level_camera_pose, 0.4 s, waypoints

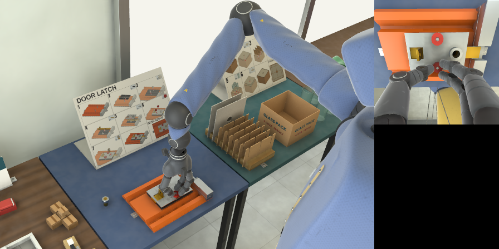R 43 1220 1087, 1 100 1, 82 -1 58, 10, tips 0 -17 176, 15 15 177, -15 16 177. Base. Camera 1283, 4 64 77, 100 -7 0
R511805522501600501582499558010t500500500i500500500m500500500 B500500500

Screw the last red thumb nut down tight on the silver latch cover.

R511806522501600500598499482006t500503499i500498500m500498500
